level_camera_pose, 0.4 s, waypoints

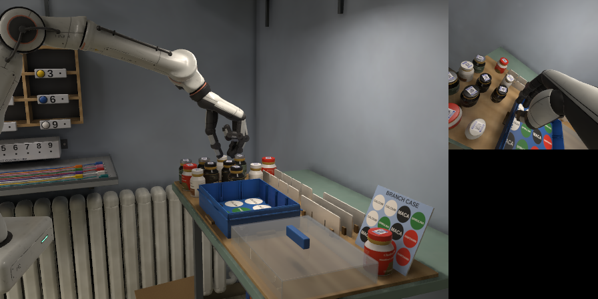R 1 280 1286, 1 100 0, 95 -1 31, 16, tips 21 48 176, 34 85 178, 9 85 178, -14 57 94, -31 56 85. Base. Camera 446, 0 21 98, 100 1 0
R500570572501600500595499531016t500500500i500500500m500500500r500500500l500500500 B500500500

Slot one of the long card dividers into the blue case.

R501571572500600500595500532016l501500500 B599516501
